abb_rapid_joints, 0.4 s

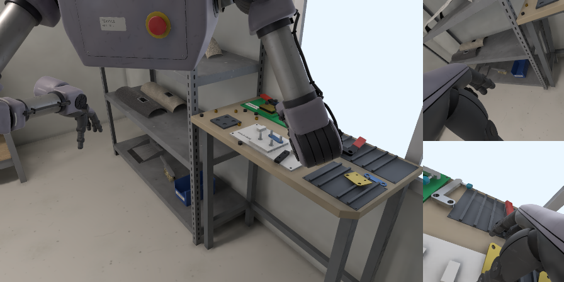R joints -25 25 111 -9 -61 77, 354 -442 73, 15 11 -98, 58 -81 0, 50, tips 15 2 127, 24 91 128, 5 44 72, -11 40 64, -27 38 58. L joints -59 14 139 -2 -44 16, 179 299 116, 0 0 -100, -100 0 0, 96, tips 15 12 123, 26 -105 124, 5 -106 125, -16 -106 122, -40 -102 103. Torso joints 629. Base. Camera -690 -243 628, 86 13 -49, 15 -99 0
T_ROB_R: MoveAbsJ [-24.6,25.2,110.6,-9.2,-61.2,76.9], vmax, fine, tool0;
T_ROB_R: g_MoveTo 50.5;
T_ROB_R: Set_thumb [15.0,2.0,126.6];
T_ROB_R: Set_index [24.5,91.3,128.2];
T_ROB_R: Set_middle [5.0,43.6,72.2];
T_ROB_R: Set_ring [-11.3,40.0,64.4];
T_ROB_R: Set_little [-27.2,38.3,57.8];
T_ROB_L: MoveAbsJ [-59.3,14.4,139.5,-2.1,-43.5,16.0], vmax, fine, tool0;
T_ROB_L: g_MoveTo 96.0;
T_ROB_L: Set_thumb [15.0,12.0,123.1];
T_ROB_L: Set_index [25.9,-105.4,124.4];
T_ROB_L: Set_middle [5.0,-106.2,125.3];
T_ROB_L: Set_ring [-16.1,-106.3,121.7];
T_ROB_L: Set_little [-39.7,-102.0,103.2];
Set_torso [628.7];
Set_base [0.0,0.0,0.0];

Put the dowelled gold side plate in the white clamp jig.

T_ROB_R: MoveAbsJ [-35.9,38.3,106.0,-5.5,-45.4,89.4], vmax, fine, tool0;
T_ROB_R: g_MoveTo 39.7;
T_ROB_R: Set_thumb [14.9,3.9,125.6];
T_ROB_R: Set_index [24.8,90.2,126.9];
T_ROB_R: Set_middle [5.0,43.5,70.9];
T_ROB_R: Set_ring [-11.4,39.9,63.0];
T_ROB_R: Set_little [-27.2,37.8,57.1];
T_ROB_L: MoveAbsJ [-59.2,14.3,139.4,-2.4,-43.5,16.0], vmax, fine, tool0;
Set_base [0.1,0.1,0.0];
